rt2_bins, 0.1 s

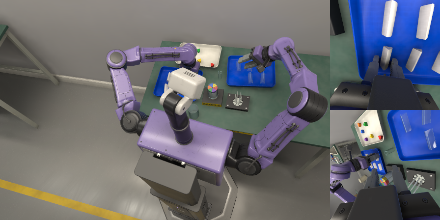R 522 -109 177, 0 71 -71, 0 -71 -71, 34. L 475 149 17, 0 0 -100, -2 100 0, 30. Base. Camera -252 -227 1257, 35 31 -88, 37 -91 -17

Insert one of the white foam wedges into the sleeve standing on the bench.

0 128 128 128 128 128 128 163 128 128 129 128 128 128 224 128 128 128
